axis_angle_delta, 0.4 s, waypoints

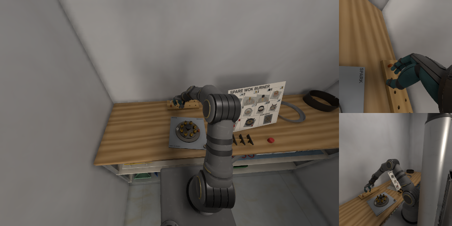R 589 50 97, 6 -5 -100, 78 62 2, 25, tips 13 20 105, 20 58 106, 5 58 106. Base. Camera 17 153 693, 65 -5 -76, -7 -100 0

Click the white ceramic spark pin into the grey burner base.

position: 10.7 4.0 -1.4; rotation: -0.17 -0.24 -0.96 19.3; gripper: 2.5; thumb: 0.0 0.0 0.0; index: 0.0 -0.1 0.0; middle: 0.0 0.0 0.0
base: 0.0 0.0 0.0
